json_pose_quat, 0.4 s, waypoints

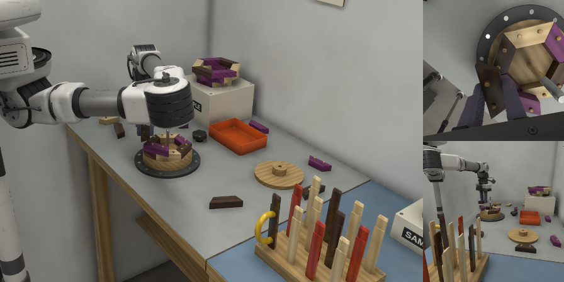R 570 41 964, -1 0 -100, 87 -50 -1, 25. Base. Camera -30 -1026 1587, 55 69 -47, 80 -60 5
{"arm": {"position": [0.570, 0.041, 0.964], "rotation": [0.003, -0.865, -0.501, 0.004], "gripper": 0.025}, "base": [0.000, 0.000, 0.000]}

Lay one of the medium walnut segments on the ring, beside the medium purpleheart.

{"arm": {"position": [0.573, 0.040, 0.951], "rotation": [0.000, -0.866, -0.501, 0.001], "gripper": 0.000}}
